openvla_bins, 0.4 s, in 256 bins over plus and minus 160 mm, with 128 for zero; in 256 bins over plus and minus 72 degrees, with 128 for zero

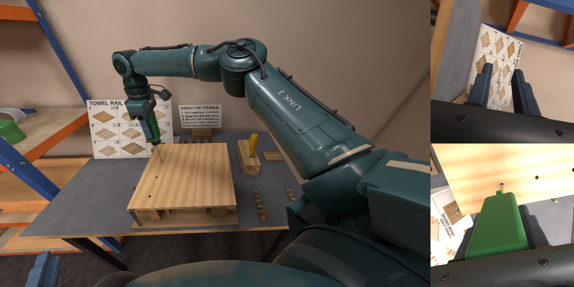R -225 -45 511, 0 79 62, 6 62 -78, 42. L -394 278 343, -51 -52 69, -2 -79 -61, 26. Base. Head -32 38. Camera 542, 0 -79 -62

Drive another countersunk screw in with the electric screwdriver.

128 128 129 128 128 128 74 128 128 128 128 128 128 60 128 128 128 128 128
